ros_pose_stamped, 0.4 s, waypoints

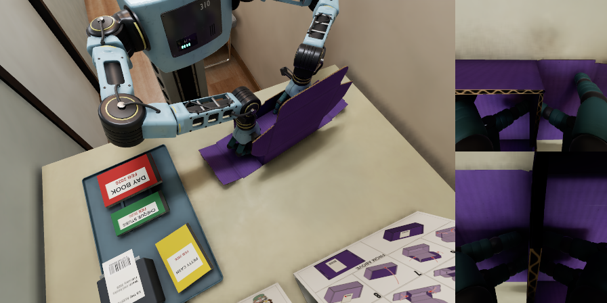R 432 -40 -2, 12 -1 -99, 5 100 0, 21, tips 19 -18 109, 19 19 109, -19 7 112, -19 -7 113. L 403 205 16, 1 2 -100, 5 100 2, 112, tips 19 65 132, 19 -69 128, -19 -6 121, -19 7 121. Base. Camera 716 -313 706, -40 26 -88, 60 80 -3
right_pose: {position: {x: 0.4321, y: -0.0398, z: -0.0019}, orientation: {x: 0.024, y: 0.998, z: -0.002, w: 0.062}}
right_gripper: {position: 0.0205}
right_thumb: {thumb_x: 0.0186, thumb_y: -0.0181, thumb_z: 0.1086}
right_index: {index_x: 0.0186, index_y: 0.0186, index_z: 0.1086}
right_middle: {middle_x: -0.0186, middle_y: 0.0070, middle_z: 0.1122}
right_ring: {ring_x: -0.0186, ring_y: -0.0074, ring_z: 0.1127}
left_pose: {position: {x: 0.4029, y: 0.2045, z: 0.0160}, orientation: {x: 0.026, y: 1.000, z: 0.010, w: 0.005}}
left_gripper: {position: 0.1117}
left_thumb: {thumb_x: 0.0185, thumb_y: 0.0653, thumb_z: 0.1321}
left_index: {index_x: 0.0186, index_y: -0.0695, index_z: 0.1285}
left_middle: {middle_x: -0.0186, middle_y: -0.0063, middle_z: 0.1207}
left_ring: {ring_x: -0.0186, ring_y: 0.0075, ring_z: 0.1214}
base: {forward: 0.0000, left: 0.0000, turn_left: 0.000}

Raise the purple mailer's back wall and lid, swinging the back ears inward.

right_pose: {position: {x: 0.4326, y: -0.0397, z: -0.0049}, orientation: {x: 0.024, y: 0.998, z: -0.001, w: 0.062}}
right_gripper: {position: 0.0084}
right_thumb: {thumb_x: 0.0186, thumb_y: -0.0112, thumb_z: 0.1093}
right_index: {index_x: 0.0186, index_y: 0.0120, index_z: 0.1093}
right_middle: {middle_x: -0.0186, middle_y: 0.0043, middle_z: 0.1097}
right_ring: {ring_x: -0.0186, ring_y: -0.0034, ring_z: 0.1088}
left_pose: {position: {x: 0.4027, y: 0.2047, z: 0.0134}, orientation: {x: 0.027, y: 1.000, z: 0.010, w: 0.003}}
left_thumb: {thumb_x: 0.0185, thumb_y: 0.0649, thumb_z: 0.1321}
left_index: {index_x: 0.0186, index_y: -0.0666, index_z: 0.1309}
left_middle: {middle_x: -0.0186, middle_y: 0.0040, middle_z: 0.1152}
left_ring: {ring_x: -0.0186, ring_y: -0.0031, ring_z: 0.1154}
